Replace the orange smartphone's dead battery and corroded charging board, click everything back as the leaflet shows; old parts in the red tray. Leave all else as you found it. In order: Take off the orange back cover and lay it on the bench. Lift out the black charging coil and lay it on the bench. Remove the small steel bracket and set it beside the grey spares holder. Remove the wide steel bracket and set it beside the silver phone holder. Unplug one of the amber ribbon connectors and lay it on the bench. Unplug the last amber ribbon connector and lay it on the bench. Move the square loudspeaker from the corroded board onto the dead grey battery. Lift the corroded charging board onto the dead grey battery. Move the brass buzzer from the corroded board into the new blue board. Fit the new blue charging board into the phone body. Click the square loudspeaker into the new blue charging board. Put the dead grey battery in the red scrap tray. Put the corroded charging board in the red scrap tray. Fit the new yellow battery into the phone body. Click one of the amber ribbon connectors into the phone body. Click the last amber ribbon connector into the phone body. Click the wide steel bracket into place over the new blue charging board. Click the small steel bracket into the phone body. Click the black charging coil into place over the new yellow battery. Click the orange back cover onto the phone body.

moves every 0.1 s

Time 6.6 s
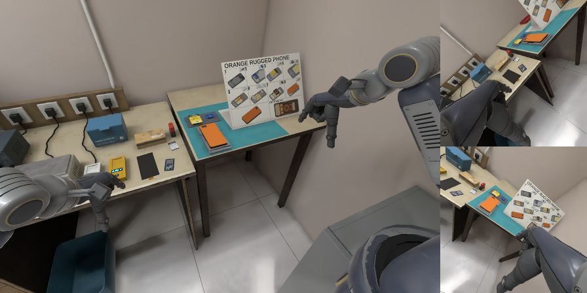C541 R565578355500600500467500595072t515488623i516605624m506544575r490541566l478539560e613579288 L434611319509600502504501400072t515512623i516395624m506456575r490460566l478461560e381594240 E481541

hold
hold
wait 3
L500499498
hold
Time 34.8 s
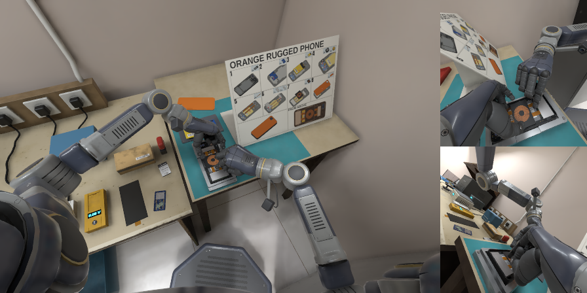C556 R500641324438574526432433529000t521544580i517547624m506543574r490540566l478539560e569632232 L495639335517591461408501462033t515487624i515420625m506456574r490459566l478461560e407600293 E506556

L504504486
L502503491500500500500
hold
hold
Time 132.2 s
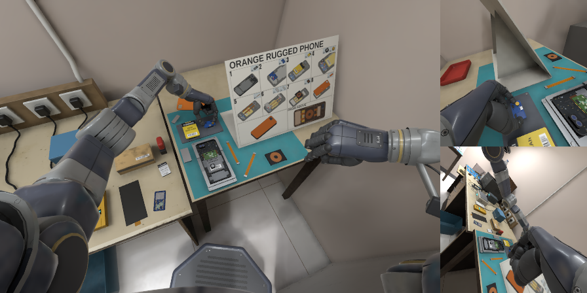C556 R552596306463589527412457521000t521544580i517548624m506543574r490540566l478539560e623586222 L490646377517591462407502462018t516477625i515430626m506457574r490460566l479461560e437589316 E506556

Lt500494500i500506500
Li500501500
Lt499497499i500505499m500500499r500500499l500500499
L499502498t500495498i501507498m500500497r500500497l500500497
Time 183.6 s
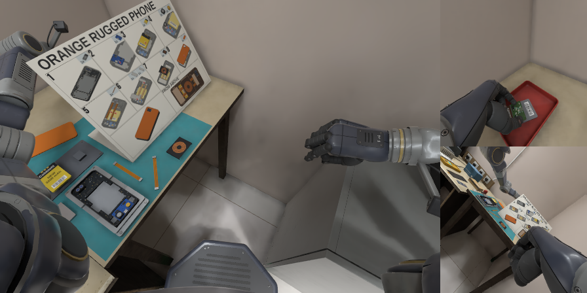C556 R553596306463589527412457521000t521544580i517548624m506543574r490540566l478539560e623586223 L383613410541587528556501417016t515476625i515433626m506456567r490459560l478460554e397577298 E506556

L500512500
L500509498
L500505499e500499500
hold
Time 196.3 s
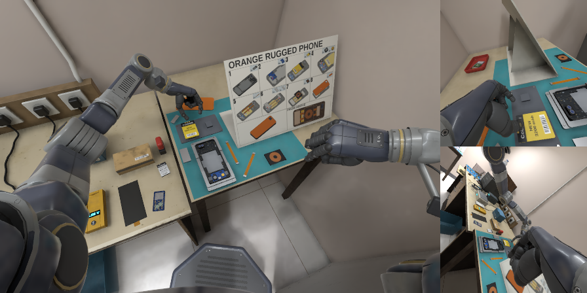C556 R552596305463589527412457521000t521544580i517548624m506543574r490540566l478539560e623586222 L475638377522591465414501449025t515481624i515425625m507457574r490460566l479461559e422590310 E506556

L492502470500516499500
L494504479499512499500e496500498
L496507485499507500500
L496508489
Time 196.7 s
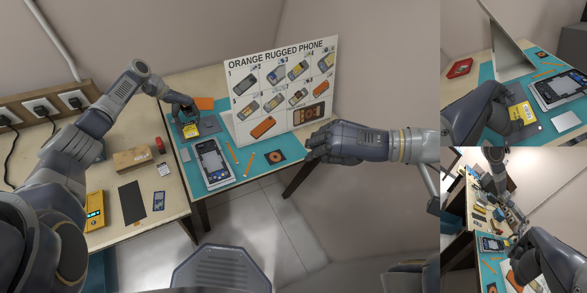C556 R552596306463589527412457521000t521544580i517548624m506543574r490540566l478539560e623586222 L472640369517591461407501463025t515481624i515425625m507457574r490460566l479461559e418592308 E506556

L498505493
hold
hold
L500500500
hold
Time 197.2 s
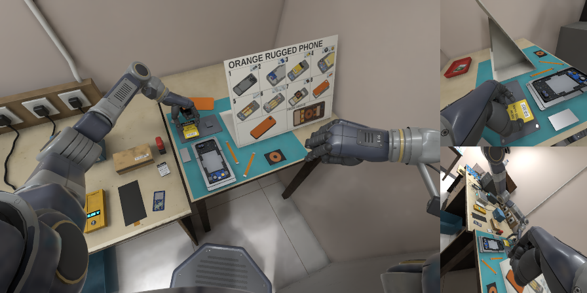C556 R552596306463589527412457521000t521544580i517548624m506543574r490540566l478539560e623586222 L472642367516591461407501463025t515481624i515425625m507457574r490460566l479461559e418593307 E506556

L500502499500501500500
L500505499500502500500
L501507500500502500500
L500505500
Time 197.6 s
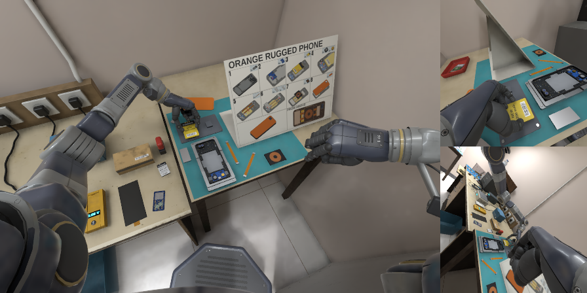C556 R552596306463589527412457521000t521544580i517548624m506543574r490540566l478539560e623586222 L472644367516591461406501465025t515481624i515425625m507457574r490460566l479461559e420593308 E506556

L500503499
L500503499
L499502499
hold
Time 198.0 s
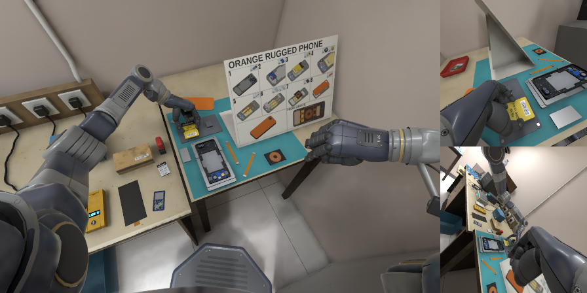C556 R552596306463589527412457521000t521544580i517548624m506543574r490540566l478539560e623586223 L472645368515591460406501465025t516481624i515425625m507457574r490460566l479461559e420594308 E506556

Lt499500500
hold
hold
L500501499t499496500i500504500
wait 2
L500502498t499496500i500505500
Lt499496500
Li500505500
Lt499497499i500503499
Lt499496499i500505499m500500498r500499498l500500498
Lm500500497r500500497
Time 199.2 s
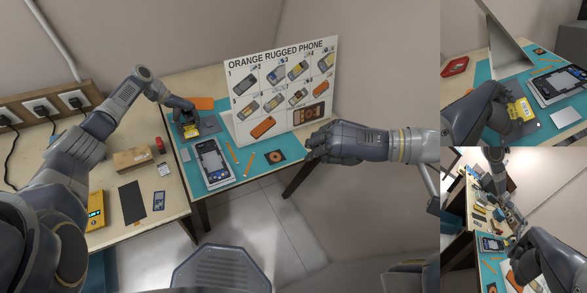C556 R552596306463589527412457521000t521544580i517548624m506543574r490540566l478539560e623586223 L472645368516591461406501465022t516479624i515428625m507457574r490460565l479461559e420594308 E506556

Lm500500497l501500497
Lm500500497r500500497
hold
Lm500500498l500499499
Lt500492499i501508499m500500498r500499498l500499498
Lt500491499m500500497r500499497
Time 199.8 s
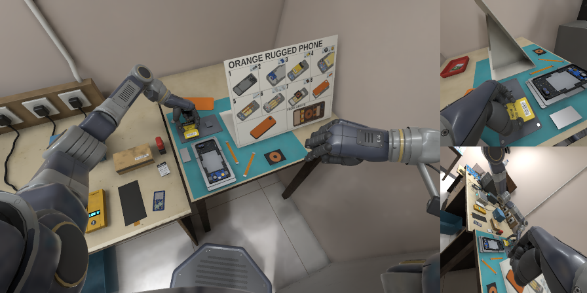C556 R552596306463589527412457521000t521544580i517548624m506543574r490540566l478539560e623586223 L472645368516591461406501465022t516479624i515428625m507457569r490459561l479460555e420594308 E506556

Li501509498m500500497l500500498
L499502498m500500497r499499497l500499498
Lm500500497l500499498
hold
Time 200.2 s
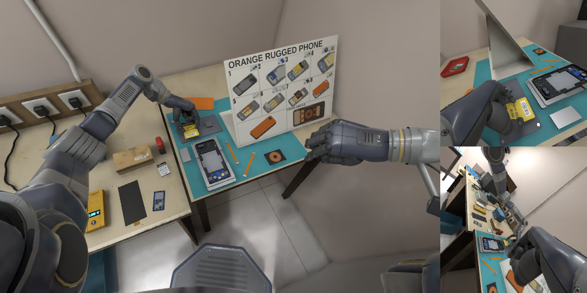C556 R552596306463589527412457521000t521544580i517548624m506543574r490540566l478539560e623586223 L472645368516591461406501465022t516479624i515428625m507456565r490458558l478459552e420594308 E506556

Lm500499498r500499498l500499498
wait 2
L499501498
L499500498
L499499499
L500498499
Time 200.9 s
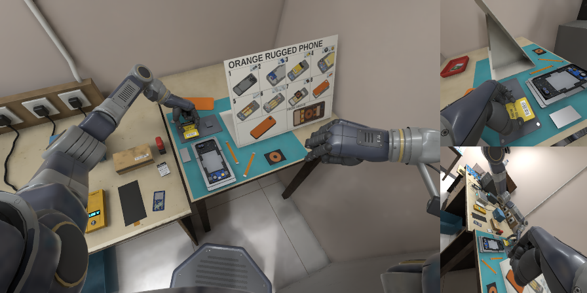C556 R552596306463589527412457521000t521544580i517548624m506543574r490540566l478539560e623586222 L472645368515591460406501465022t516479625i515428625m507456563r490457556l478458551e420594308 E506556

L500495499t500494499i501506499l500501501
L500492498t499496499i500504499m500500502r500500502l501501502
L501487496t500496499m500500503r500501503
L505483491m500500504r500501503l501501502
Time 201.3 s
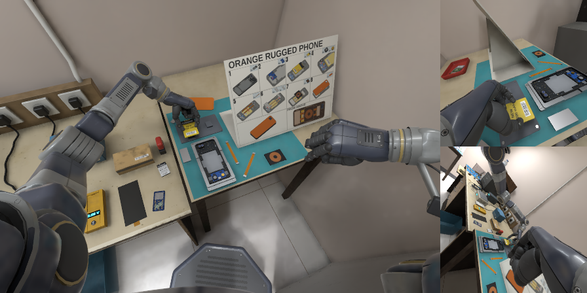C556 R552596306463589527412457521000t521544580i517548624m506543574r490540566l478539560e623586222 L473642367515591461406501465023t515480624i515428625m507456565r490458558l479459552e419593307 E506556

L513485479r500501502l500501502
L520491466e485513481
L524495460500499500500e486517478
L526498458e490519478
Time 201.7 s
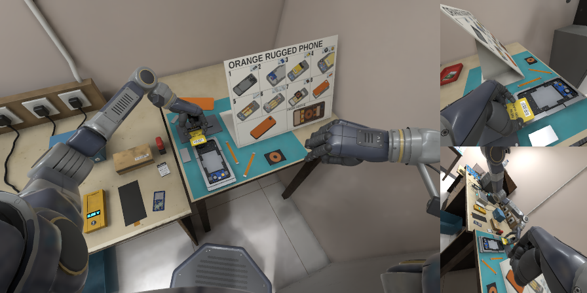C556 R552596306463589527412457521000t521544580i517548624m506543574r490540566l478539560e623586222 L480637355515591461407501464023t515480624i515428625m507456567r490459560l478460554e413599300 E506556

L527500457t500494499i501506499e494518479
L527500458500499499500t500493499i501507499m500500499r500499499l501500499e496516480
L523503463t500492499i501508499m500500498l501499498
L518507470499499500500t501491499i501509499m500500497r500499498
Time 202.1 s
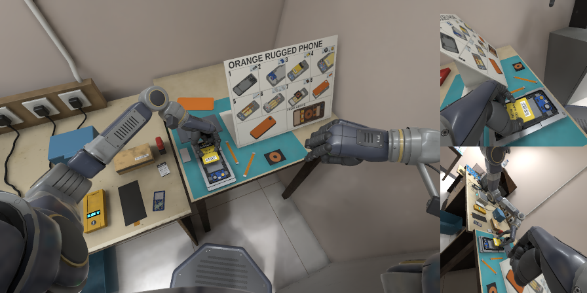C556 R552596306463589527412457521000t521544580i517548624m506543574r490540566l478539560e623586223 L493639336516591461407501463023t515480624i515428625m507455566r490458559l479459553e411606291 E506556

L511509482m500500497r500499498l500499498
L504510492t501494499i501506499
L501507497t500496499i500504499m500500501r499500500l500500501
Lm500500503r500501502l500501502
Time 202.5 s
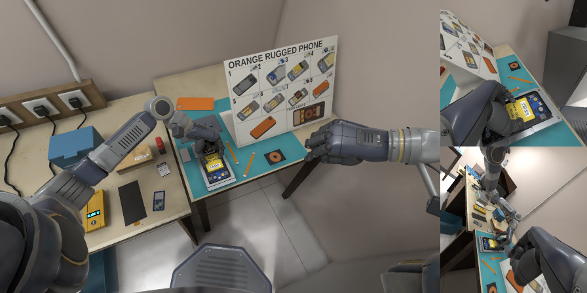C556 R552596306463589527412457521000t521544580i517548624m506543574r490540566l478539560e623586223 L495642332516590461407500463023t515480624i515429625m507456564r490458557l478459552e412610288 E506556

hold
Lm500501502r500501502
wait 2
L498500500
hold
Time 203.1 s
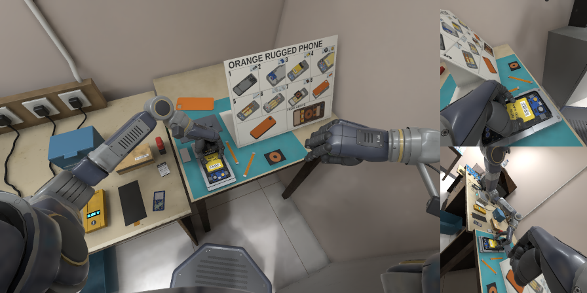C556 R552596306463589527412457521000t521544580i517548624m506543574r490540566l478539560e623586223 L495642332516590461407500463022t515480624i515428625m507456567r490459560l478460554e412610288 E506556

hold
hold
L500501499
L500502499
L500502499500499500500
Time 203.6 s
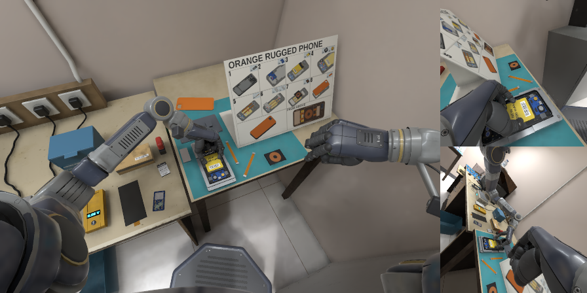C556 R552596306463589527412457521000t521544580i517548624m506543574r490540566l478539560e623586223 L495643332516590461407500463022t515480624i515428625m507456567r490459560l478460554e412610287 E506556

L500502499
L500502499
L499502499
L499502499
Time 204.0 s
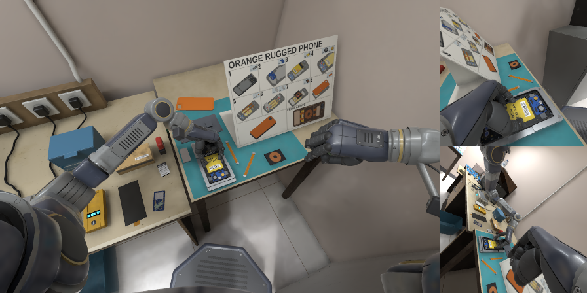C556 R552596306463589527412457521000t521544580i517548624m506543574r490540566l478539560e623586223 L495644332517590461408500462022t515480624i515428625m507456567r490459560l478460554e412610287 E506556

L499502499
hold
Lt500494499i501506499l501500501
Lt500493499r500500499l501500500
Lt500492499i501507499m500499499r500499499
Lt500491499i501509499m500499498r500499498l500499498
L500500498m500500497r500499498
L500498498i501509498m500500497r500499497l500499498
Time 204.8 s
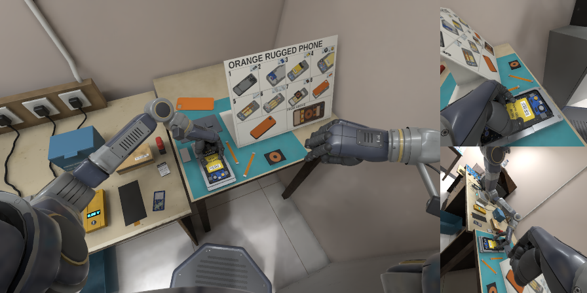C556 R552596306463589527412457521000t521544580i517548624m506543574r490540566l478539560e623586223 L495644332517590461408500462022t515479624i515429626m507456565r490458558l478459553e412610287 E506556

L500495499t500492498i500507498
L499494500t500495499i500504499m500499500r500500499
L499496499m500500502r500501502l500501502
Lt500496499m500500503r500501503
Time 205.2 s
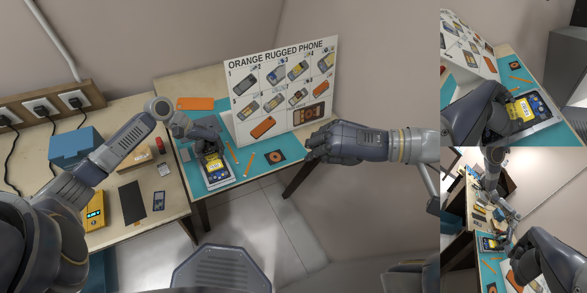C556 R552596306463589527412457521000t521544580i517548624m506543574r490540566l478539560e623586223 L495642332517590461408500462023t515479624i515428625m507455564r490458557l478459552e412610287 E506556

Lm500501503
hold
hold
L500501499
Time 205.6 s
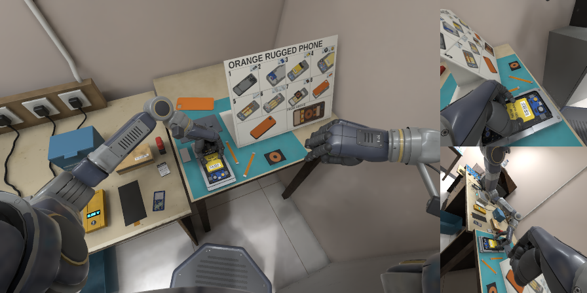C556 R552596306463589527412457521000t521544580i517548624m506543574r490540566l478539560e623586223 L495642332517590461408500462022t515480624i515428625m507456567r490458559l478459554e412610287 E506556

L500503499
L499503498m500500501r500500501l501500501
L499502498
L499501499
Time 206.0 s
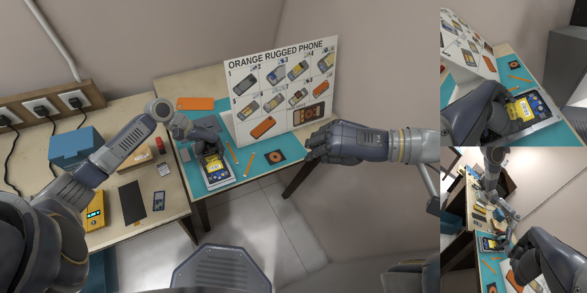C556 R552596306463589527412457521000t521544580i517548624m506543574r490540566l478539560e623586223 L495644332517590461408500462022t515479624i515428625m507456568r490458560l479460554e412611287 E506556

L499501500
L500501500
L500501499
L499501499
hold
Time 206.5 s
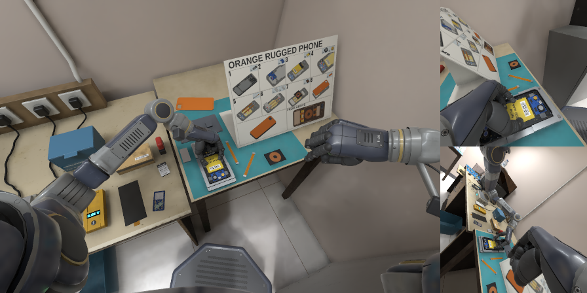C556 R552596306463589527412457521000t521544580i517548624m506543574r490540566l478539560e623586223 L495644332517590461408501462022t515479624i515428625m507456568r490458560l479460555e412611286 E506556

hold
L499500499t500496500i500504499m500500501l500500501
L499499499t500499500i500501500m500500503r500500502l500500502
L499498499t500501500i500498500m500500505r500502504
L500496499t500502500i500497500m500500505
L500494499m500500502r500501503l500500502
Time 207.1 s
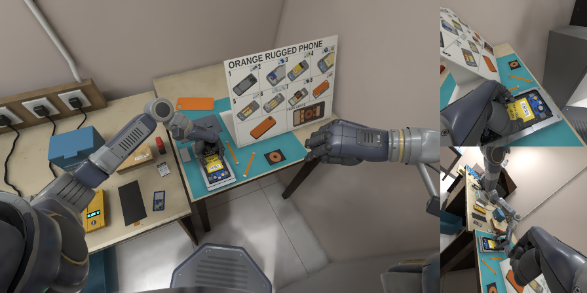C556 R552596306463589527412457521000t521544580i517548624m506543574r490540566l478539560e623586223 L495643332517590461408500462024t515480624i515426625m507457573r490460564l478460557e412611287 E506556

L500493499m500500502r500500502
L500495499
Ll500501501
hold
hold
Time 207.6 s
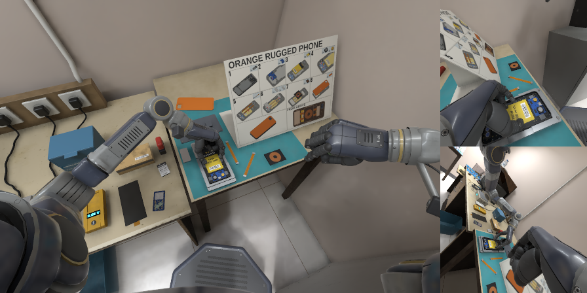C556 R552596306463589527412457521000t521544580i517548624m506543574r490540566l478539560e623586223 L495642332517590461408500462025t515481624i515425625m507457574r490460566l478460559e412610287 E506556

Ll501500501e495493504
Ll501500501e489485508
Le486481509
Le488481509
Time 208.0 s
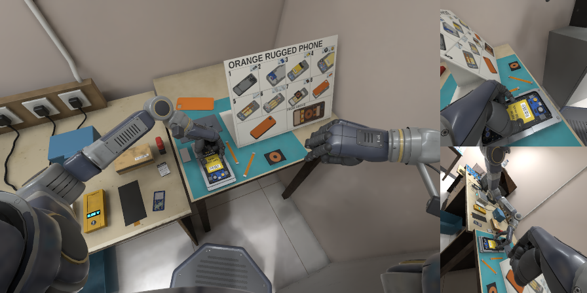C556 R552596306463589527412457521000t521544580i517548624m506543574r490540566l478539560e623586223 L495642332516591461408500462025t515481624i515425625m507457574r490460566l479461559e408605290 E506556

hold
hold
hold
L503495502t500507500i500493500
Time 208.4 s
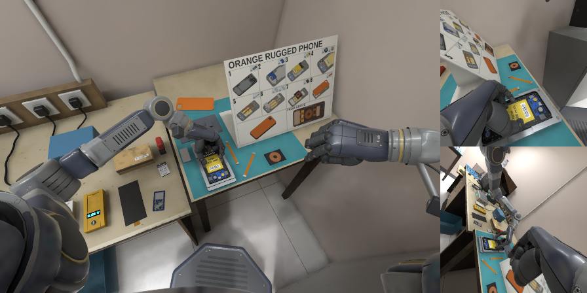C556 R552596306463589527412457521000t521544580i517548624m506543574r490540566l478539560e623586223 L495642332517590461408500462025t515481624i515425625m507457574r490460566l479461559e406602291 E506556

L506491505500499500500t500515500i500485500
L505493504500494500500t500522500i500479500
L502497502500489500500t500517500e494500494
L500499500500485500500
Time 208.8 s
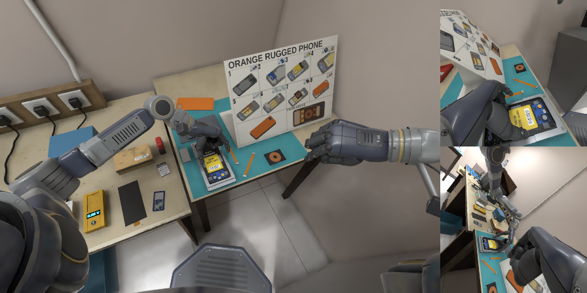C556 R552596306463589527412457521000t521544580i517548624m506543574r490540566l478539560e623586222 L497640334520590462411500454055t515501625i515405626m507457574r490460566l479461559e406601291 E506556

L501499500500483500500
L501499500500482500500
L501499501501481500500
L502499501501481500500
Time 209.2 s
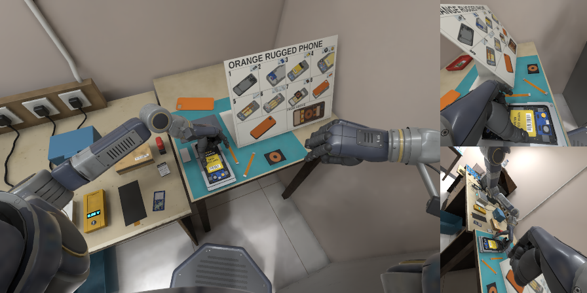C556 R552596306463589527412457521000t521544580i517548624m506543574r490540566l478539560e623586223 L498639335530591470430500429059t515504624i515403625m507457574r490460566l479461559e403604285 E506556

L503499501500482500500e498506490
L503499501500482500500
L502499501500482500500
L503499501500482500500
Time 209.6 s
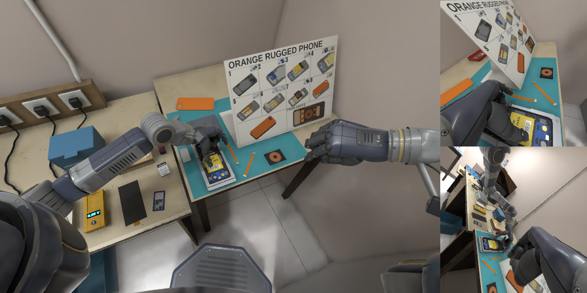C556 R552596306463589527412457521000t521544580i517548624m506543574r490540566l478539560e623586223 L500639336537590480452500412059t515504624i515403625m507457574r490460566l479461559e404608281 E506556

L504500502500481500500
L504500502500481500500
L504500502500482500500
L503500502501482500500
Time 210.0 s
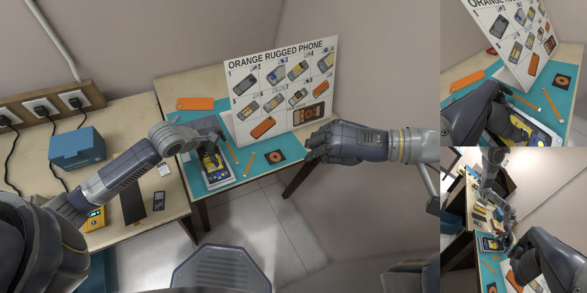C556 R552596306463589527412457521000t521544580i517548624m506543574r490540566l478539560e623586223 L502639338542590491478500402059t515504624i515403625m507457574r490460566l479461559e410615276 E506556

L503500501501482501500e518514495
L503500500500482501500
L503500501500481500500
L502501501500481500500
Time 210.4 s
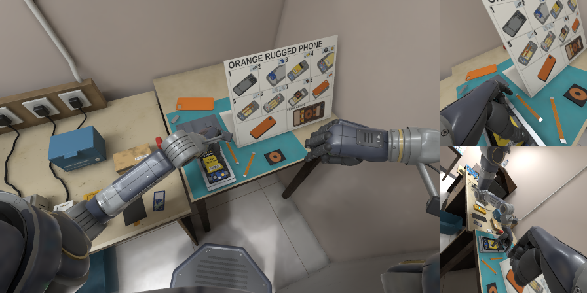C556 R552596306463589527412457521000t521544580i517548624m506543574r490540566l478539560e623586223 L503639339542591503506500400059t515504624i515403625m507457574r490460566l479461559e418621274 E506556

L502501500501482500500
L502501500501482500500e519507503
L503501500500483500500
L503503502500487500500
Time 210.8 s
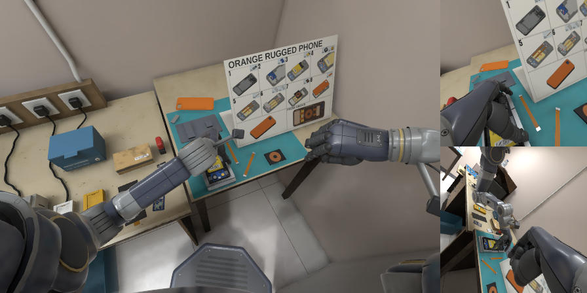C556 R552596306463589527412457521000t521544580i517548624m506543574r490540566l478539560e623586223 L505640340540590514532501405059t515504624i515403625m507457574r490460566l479461559e427625274 E506556

L505505503500492501500
L505509503500496500500
L503511503
L501508501500500500500
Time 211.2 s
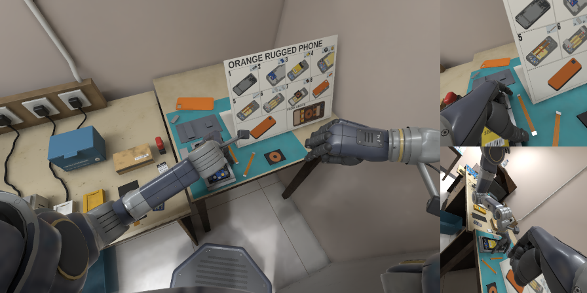C556 R552596306463589527412457521000t521544580i517548624m506543574r490540566l478539560e623586223 L506644342539591516537500407059t515504624i515403625m507457574r490460566l479461559e430626275 E506556

hold
hold
hold
L506499500
L513500502
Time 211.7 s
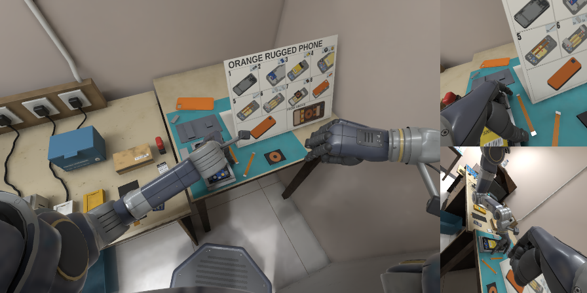C556 R552596306463589527412457521000t521544580i517548624m506543574r490540566l478539560e623586223 L508644342539591516537501407059t515504624i515403625m507457574r490460566l479461559e431625276 E506556

L512504502
L507507501
L502506500
L499504499
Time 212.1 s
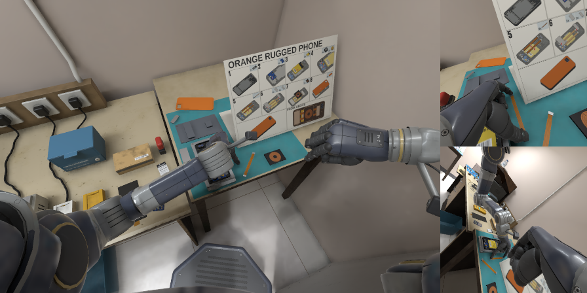C556 R552596306463589527412457521000t521544580i517548624m506543574r490540566l478539560e623586223 L511647343539591516537501407059t515504624i515403625m507457574r490460566l479461559e433625278 E506556

L499503499
L499503500
hold
Lt500499500
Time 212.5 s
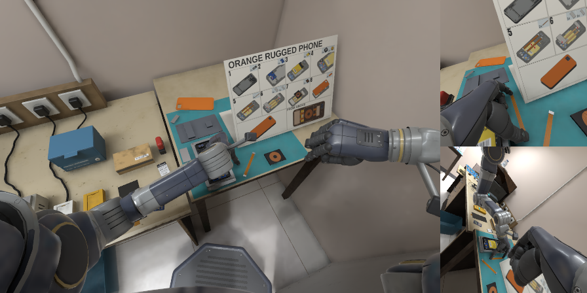C556 R552596306463589527412457521000t521544580i517548624m506543574r490540566l478539560e623586223 L511648343539591516537501407059t515504624i515404625m507457574r490460566l479461559e433625278 E506556

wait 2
Lt499494500i500505500
hold
Lt499493500
Lt499496501i500503501
Lt499493501i500507501m500500498r500500499l500500499
Lt500489501i501512501m500500497r500500497l500500497
hold
Li500511501m500500497r500500497
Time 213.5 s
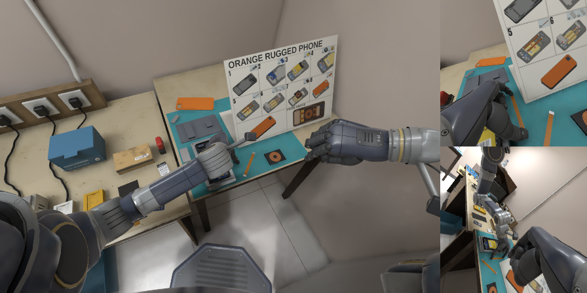C556 R552596306463589527412457521000t521544580i517548624m506543574r490540566l478539560e623586223 L511648343539591516537501407055t516501624i516405625m507457572r490460563l479460557e433625278 E506556

Lm500500497r500500497l501499498
Lm500500497l501499498
Lm500500497r500500497l501499498
Lm500500497r500500497l500500498
L500499499
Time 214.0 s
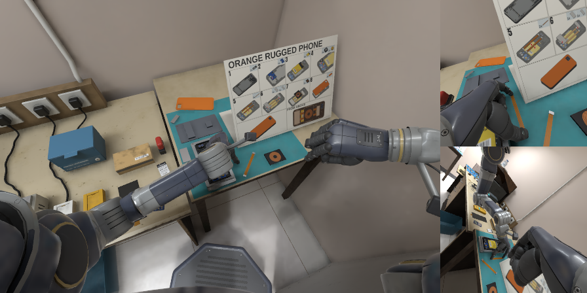C556 R552596306463589527412457521000t521544580i517548624m506543574r490540566l478539560e623586223 L511648343539591516537501407055t516501624i515405625m507456567r490460560l479459554e433625278 E506556

Lm500500497r500499497l500500498
L499498499
L499496499
L499494499m500499498r499499499l500499499e498497505
